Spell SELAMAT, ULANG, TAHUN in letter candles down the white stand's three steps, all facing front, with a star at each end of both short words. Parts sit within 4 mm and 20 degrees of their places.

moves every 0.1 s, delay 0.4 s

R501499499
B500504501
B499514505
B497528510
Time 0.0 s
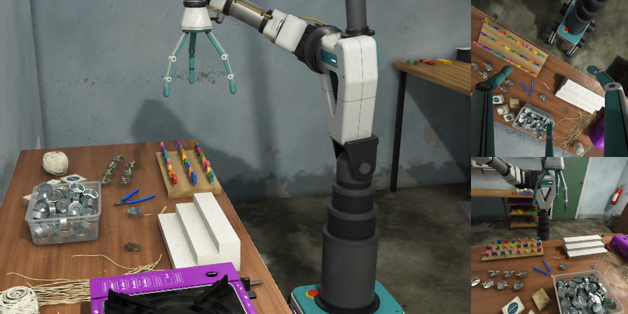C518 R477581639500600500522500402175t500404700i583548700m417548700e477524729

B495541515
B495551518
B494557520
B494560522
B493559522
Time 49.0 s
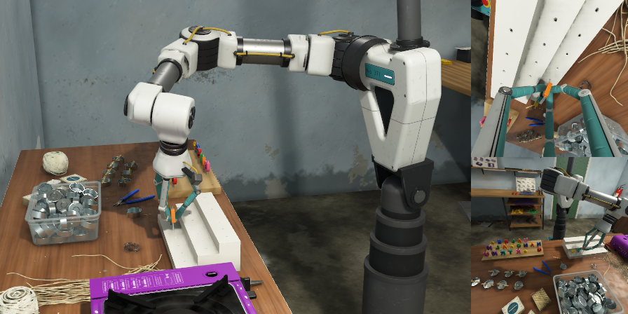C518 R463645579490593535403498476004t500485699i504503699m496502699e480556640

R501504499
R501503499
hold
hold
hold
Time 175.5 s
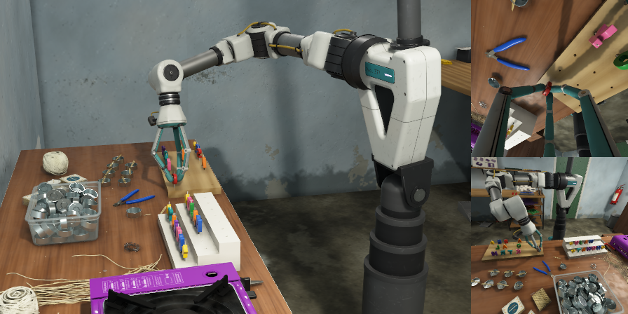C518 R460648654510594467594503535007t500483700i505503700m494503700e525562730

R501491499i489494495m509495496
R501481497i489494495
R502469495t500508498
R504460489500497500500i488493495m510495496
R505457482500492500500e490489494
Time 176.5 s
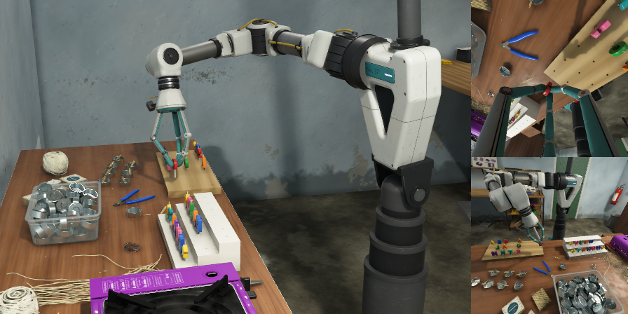C518 R461635650511594467592503540004t500485699i504503699m495503699e524560729

R509487451500459499500m512494495
R509491450500459500500e458485450
R510494449500459500500t500510497i486492494m512493495e462486448
R510496449500459501500e464486444
R510497448500459500500
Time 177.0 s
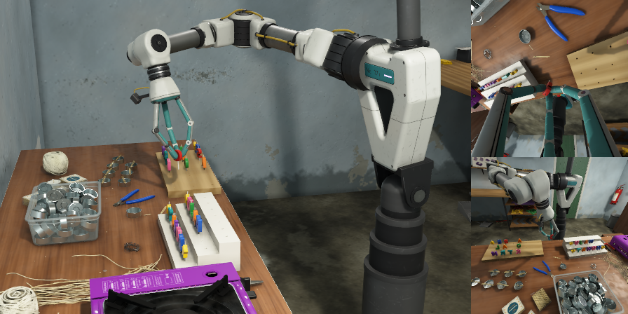C518 R465624632527594479556502582004t500486699i504503699m495502699e506551713

R511498447499459500500
R512499447499460500500
R512499447499460500500m513493494
R513499447500459501500
R513499447500459501500e485495433
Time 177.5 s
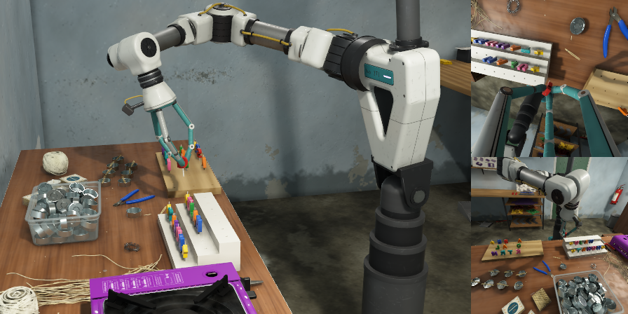C518 R469622613534594496505502600004t500486699i503503699m495502699e493545694

R514499447500459501500e489495432
R514499447500459500500e494495434
R515499447500459500500
R515499447500459500500
R516498447499459500500
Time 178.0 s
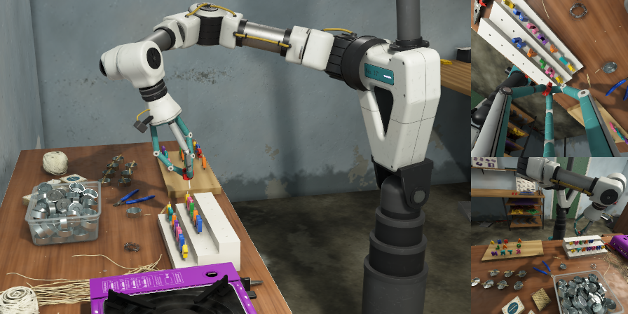C518 R473623590529594518442502582004t500486699i504503699m495502699e482543661

R516500448499459500500
R517504449500459501500
R516512454500461501500
R514523462500462501500
R510528474500468500500e507509470
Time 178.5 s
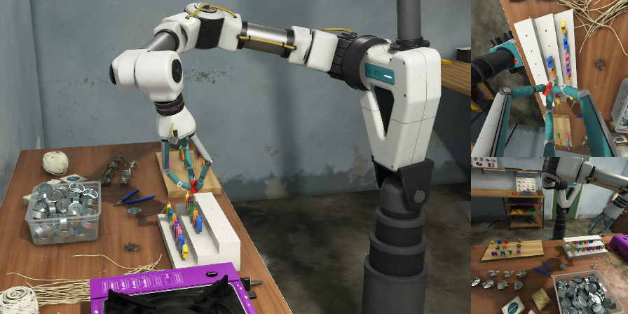C518 R478623569514594531406503534004t500486699i504503699m495502699e483541633

R507527485500475500500e504508483
R504521494500483500500
R502514498
R501508500
hold
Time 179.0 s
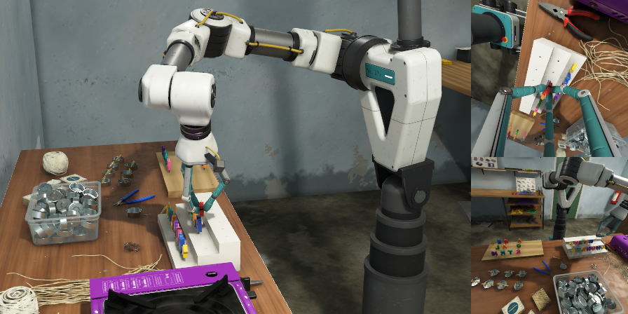C518 R482631555498594535401502487004t500486699i504503699m495502699e486544618

hold
hold
hold
hold
hold
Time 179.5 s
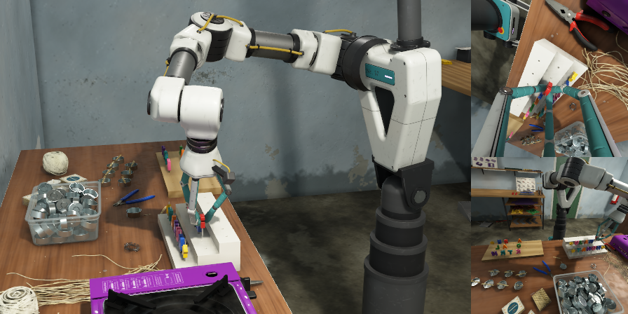C518 R482636554494594534403503476004t500486699i504503699m495502699e486545616

hold
R502500500498500500500
R502502501495500500500
R501504502493500501500
R500506502494500501500
R501506501
R502505500
R501504499
R501504499
